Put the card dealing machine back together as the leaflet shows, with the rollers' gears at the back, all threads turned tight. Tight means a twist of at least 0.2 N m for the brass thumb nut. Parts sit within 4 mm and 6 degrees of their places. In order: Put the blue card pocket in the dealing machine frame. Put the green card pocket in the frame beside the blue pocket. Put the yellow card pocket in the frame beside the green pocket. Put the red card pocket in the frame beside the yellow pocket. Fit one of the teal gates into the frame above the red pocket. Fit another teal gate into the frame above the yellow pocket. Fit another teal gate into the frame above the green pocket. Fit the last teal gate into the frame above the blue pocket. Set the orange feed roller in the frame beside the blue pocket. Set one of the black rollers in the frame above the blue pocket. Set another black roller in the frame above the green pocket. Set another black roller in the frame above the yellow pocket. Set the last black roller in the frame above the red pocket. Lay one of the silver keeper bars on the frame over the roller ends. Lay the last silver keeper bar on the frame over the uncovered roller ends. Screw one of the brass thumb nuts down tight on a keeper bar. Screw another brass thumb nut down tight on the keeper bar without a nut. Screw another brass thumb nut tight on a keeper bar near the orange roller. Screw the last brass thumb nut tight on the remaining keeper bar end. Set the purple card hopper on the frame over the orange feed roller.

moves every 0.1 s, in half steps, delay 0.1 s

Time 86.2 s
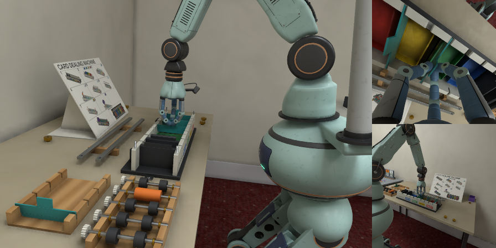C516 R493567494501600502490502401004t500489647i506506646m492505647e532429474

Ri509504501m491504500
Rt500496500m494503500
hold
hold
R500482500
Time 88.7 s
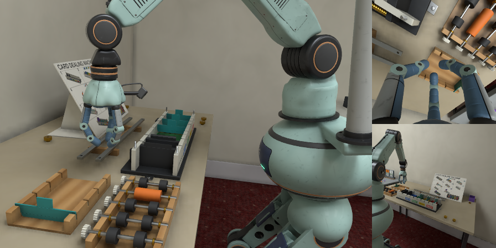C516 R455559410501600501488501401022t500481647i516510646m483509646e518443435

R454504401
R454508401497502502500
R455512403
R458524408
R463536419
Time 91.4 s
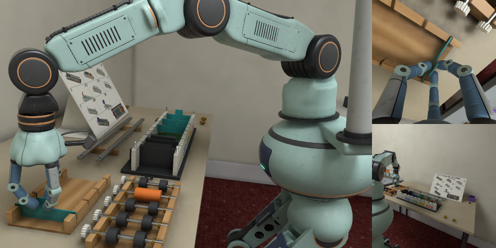C516 R437577371500600500487500401012t500487647i512507646m487507646e507482413

Rt500505500i496498500m504498500
Rt500500499i500499500m504497500
Rt500499499i501500499m504497499
Rm505496499
Rt500505498i494497497m505496497
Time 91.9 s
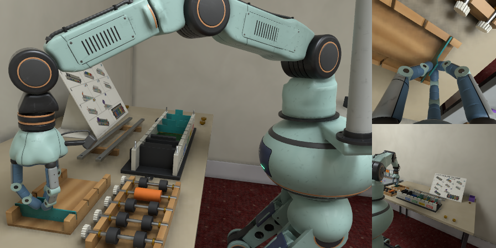C516 R437577371500600500487500401006t500489647i510506647m492506647e507482413

Rt500514493i484491491m514491490
Rt500521488i477486484m522487482
Rt500522487i477486482m524485480
hold
hold
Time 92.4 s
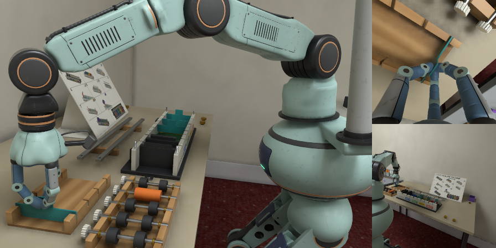C516 R437577371500600500487500401000t500491646i506504644m495504646e507482413

R500482500m523485481
R501460502t500520488
R508442512
R516438528
R527444552
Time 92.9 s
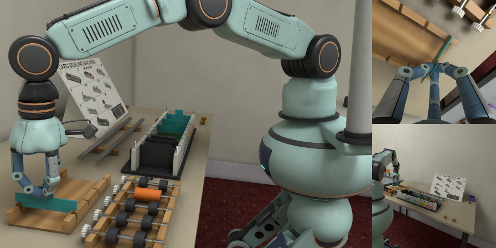C516 R437571372500600500487500401000t500491646i506505644m495504646e508476414

R537458571
R543470584502500499500
R548476591
R549480592
R550480594503500501500
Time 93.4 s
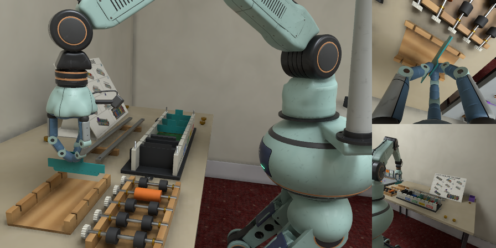C516 R447559391500600500488500401000t500491646i506505644m495504646e514452426

R550482594
R550482594
R550482594
R549482592503500498500
R547482593
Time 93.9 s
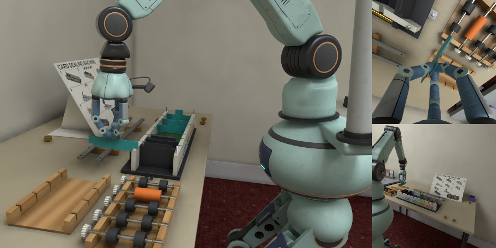C516 R461554417499600500488500401000t500491646i506505644m495504646e524435440

R548480595
R551480596
R549482592
R549484592
R548486595504502499500
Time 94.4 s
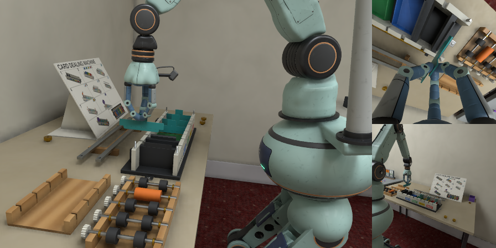C516 R474549443499600501488501401000t500491646i506505644m495504646e535424451

R548494595
R548504591
R542526582
R534546566
R521550539
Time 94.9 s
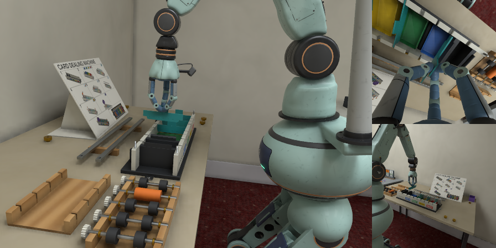C516 R487549467499600502487502401000t500491646i506505644m495504646e543420460

R508540516
R502524503
hold
hold
hold
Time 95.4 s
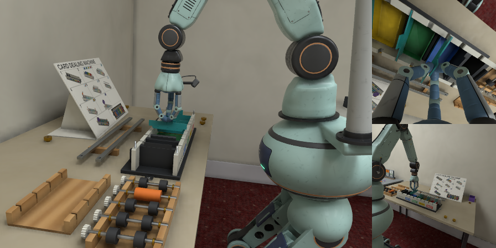C516 R490558473500600503487503401000t500491646i506505644m495504646e538423463

hold
R499506498502498499500
R500514500
R498518501
R498518501
R500518500
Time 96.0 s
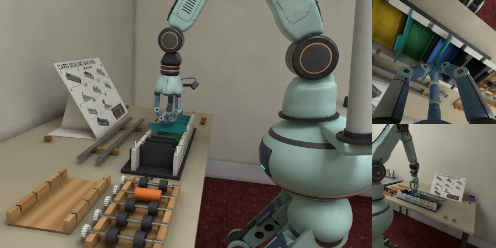C516 R490560473500600504488504401000t500491646i506505644m495504646e536424463

R502518499
R500518500
R500518500
R500518500
R500516500
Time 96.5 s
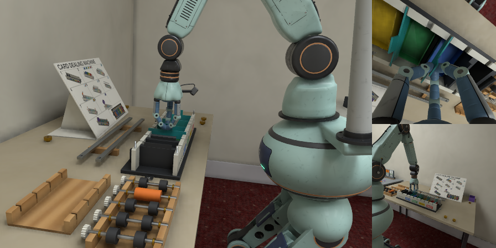C516 R490565473500600504488504401000t500491646i506505644m495504646e532427464

hold
hold
hold
Rt500516491i483489488m518489486
Rt500505497i494496496m506496496
Rt500499500i501500500m499500500
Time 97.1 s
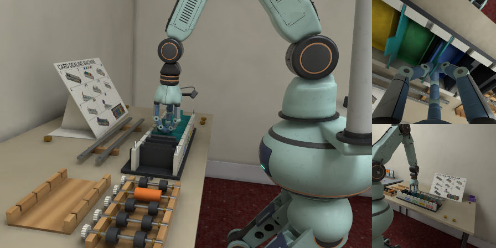C516 R490567473500600504488504401000t500491646i506505645m495504646e531428464

Rt500497500i503502500m498501500
Rt500496500i504502500m496502500
Rt500491500i507503501m491504500
Ri507503501m490504500
Rt500496500i506502501m493503500
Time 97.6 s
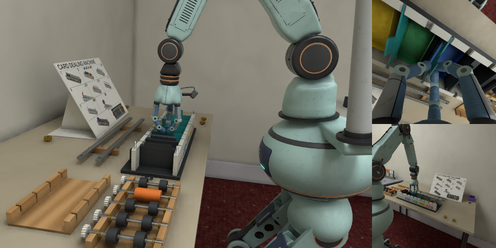C516 R490567473500600504488504401014t500483646i511508645m489508646e531428464

Rm497501501
Ri502501501
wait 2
R500482500
R499462496
R497458481500510500500
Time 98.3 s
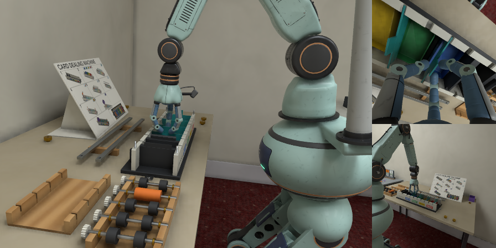C516 R490566473500600504488504401022t500481646i516510647m484509647e532427464

R495466463500522500500
R490478449499530498500
R489492440497534499500
R490500437498536501500
R490500437498536501500
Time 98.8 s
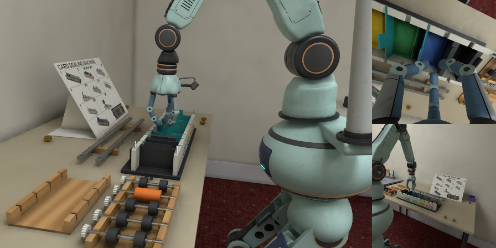C516 R488558462501600503468503405022t500481646i516510647m484509647e536423458

R490500437497536499500
R490500437499536498500
R490502437499536498500
R490500437498536501500
R489500436498536501500
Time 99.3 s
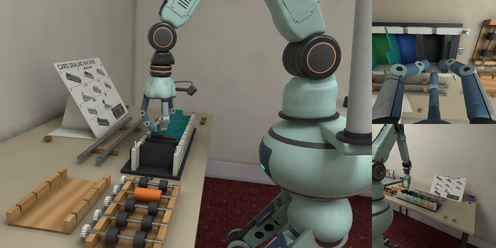C516 R485559445502600503438504422022t500481646i516510647m484509647e534425452

R490500437500536500500
R490500437499536498500
R490500437497536499500
R490500437497536499500
R490500437500536500500
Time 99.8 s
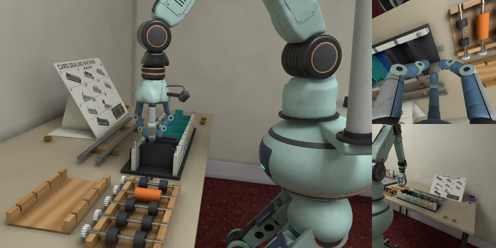C516 R483558428503600502415504447022t500481646i516510647m484509647e532427444

R489500440500536500500
R490500437499536498500
R490502437499536498500
R490506437500536500500
R491512439500536500500
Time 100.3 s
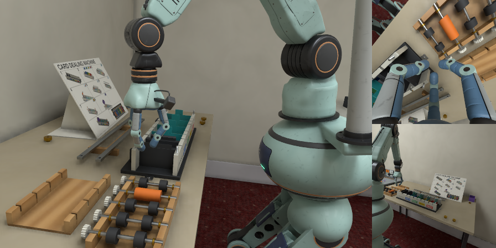C516 R480559411505600501402505478022t500481646i516510647m484509647e529431437

R489522440499536498500
R490544444499534498500
R491560451500528500500
R495558470500516500500
R498544489498506501500
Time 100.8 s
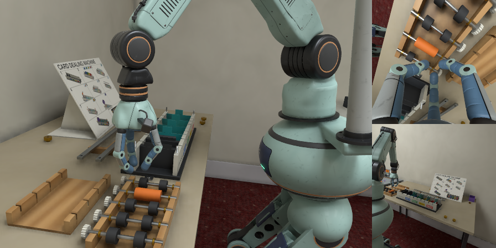C516 R477568396506600500401506510022t500481646i516510647m484509647e523440427

R500522500
R501508502
hold
hold
Rt500489500i495497500m505497500
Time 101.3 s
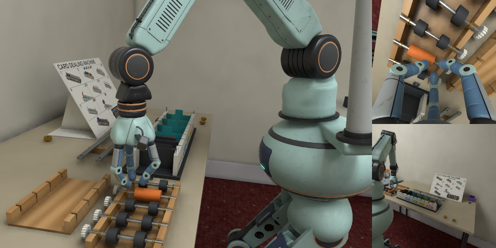C516 R477574394505600499401505512022t500481646i516510647m484509647e520444425

Rt500486501
Rt500481504m504498500
Rt500480503
Rt500480501
Rt500480500
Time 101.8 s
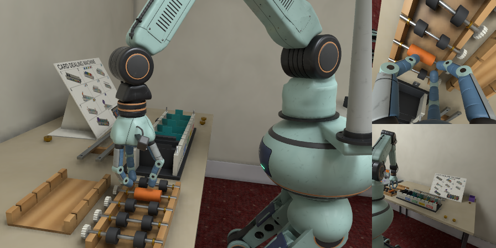C516 R477574394505600499401505512031t500457650i512507647m488507647e520444425

Rt500480498
Rt500481497
Rt500485497
hold
hold
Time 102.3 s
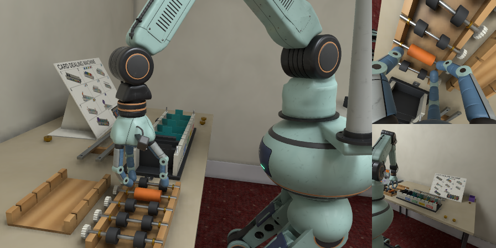C516 R477574394505600499401505512050t500428647i511507647m488507647e520444425

hold
R501504502
R502510503
R502516503
R501520502
R500522500
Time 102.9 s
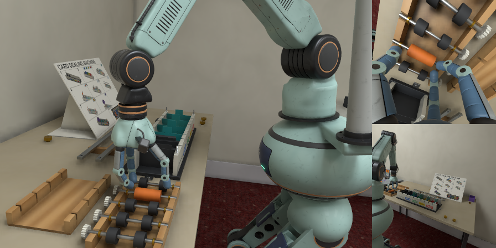C516 R478576395505600499401505512051t500426647i511507647m488507647e520445425

R500520500
R500512500
hold
hold
hold
Rt500516500i496497500m505497500
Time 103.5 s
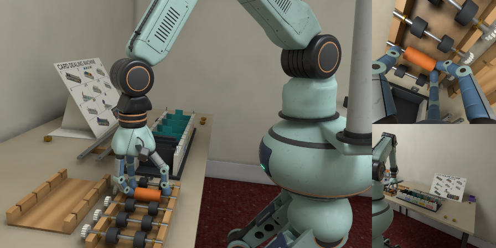C516 R478580395505600499401505512051t500426647i511507647m488507647e518447424

hold
Rt500514500i495497500m505497500
Ri494495496m506495496
Rt500519500i484489488m516489488
Rt500529499i476484480m524484480
Rt500531498i476483479m525483479
